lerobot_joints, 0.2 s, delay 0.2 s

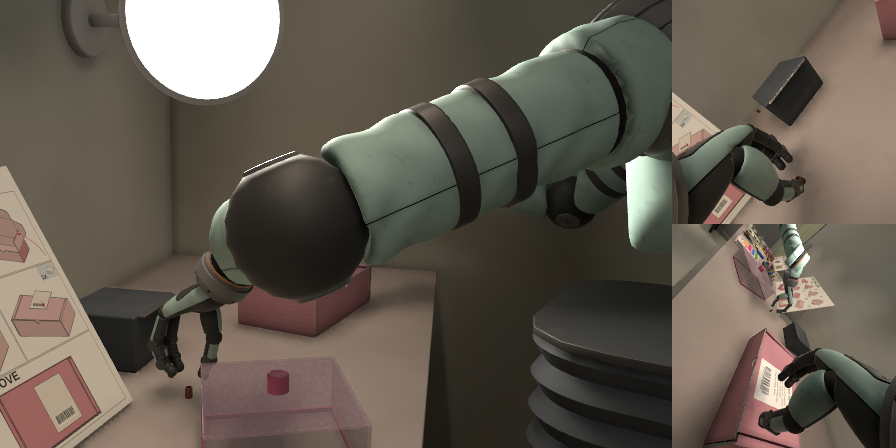R joints 43 35 -18 91 98 -88 -23, 554 -146 895, 20 9 -98, 22 97 13, 43, tips 13 12 105, 18 67 105, 4 68 105. L joints 46 62 -54 107 54 -81 98, 525 277 816, 0 0 -100, -97 -23 0, 23, tips 12 -21 104, 18 -57 105, 3 -57 105. Torso joints 235. Base. Camera -13 806 1120, 53 -83 -17, -84 -54 3
{"right_j1.pos": 43.4, "right_j2.pos": 35.4, "right_j3.pos": -17.8, "right_j4.pos": 91.2, "right_j5.pos": 98.0, "right_j6.pos": -88.3, "right_j7.pos": -22.8, "right_grip.pos": 54, "right_thumb_x.pos": 12.8, "right_thumb_y.pos": 11.6, "right_thumb_z.pos": 104.9, "right_index_x.pos": 18.0, "right_index_y.pos": 67.1, "right_index_z.pos": 105.3, "right_middle_x.pos": 3.7, "right_middle_y.pos": 67.8, "right_middle_z.pos": 105.2, "left_j1.pos": 45.7, "left_j2.pos": 62.0, "left_j3.pos": -53.9, "left_j4.pos": 107.3, "left_j5.pos": 53.7, "left_j6.pos": -80.8, "left_j7.pos": 97.7, "left_grip.pos": 29, "left_thumb_x.pos": 12.2, "left_thumb_y.pos": -21.3, "left_thumb_z.pos": 104.2, "left_index_x.pos": 17.8, "left_index_y.pos": -56.9, "left_index_z.pos": 104.8, "left_middle_x.pos": 3.0, "left_middle_y.pos": -57.4, "left_middle_z.pos": 104.9, "t1.pos": 235.1, "forward.pos": 0.0, "left.pos": 0.0, "turn_left.pos": 0.0}

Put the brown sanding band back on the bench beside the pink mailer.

{"right_j1.pos": 31.3, "right_j2.pos": 40.5, "right_j3.pos": -7.2, "right_j4.pos": 99.6, "right_j5.pos": 96.5, "right_j6.pos": -81.8, "right_j7.pos": -16.0, "right_grip.pos": 54, "right_thumb_x.pos": 12.9, "right_thumb_y.pos": 11.2, "right_thumb_z.pos": 104.9, "right_index_x.pos": 18.0, "right_index_y.pos": 67.3, "right_index_z.pos": 105.3, "right_middle_x.pos": 3.7, "right_middle_y.pos": 68.0, "right_middle_z.pos": 105.2, "left_j1.pos": 44.3, "left_j2.pos": 60.3, "left_j3.pos": -54.8, "left_j4.pos": 104.9, "left_j5.pos": 50.2, "left_j6.pos": -78.3, "left_j7.pos": 97.1, "left_grip.pos": 18, "left_thumb_x.pos": 13.2, "left_thumb_y.pos": -26.3, "left_thumb_z.pos": 104.2, "left_index_x.pos": 17.8, "left_index_y.pos": -53.9, "left_index_z.pos": 104.8, "left_middle_x.pos": 3.0, "left_middle_y.pos": -53.4, "left_middle_z.pos": 104.9, "t1.pos": 235.8, "forward.pos": 0.1, "left.pos": -0.1, "turn_left.pos": 0.0}
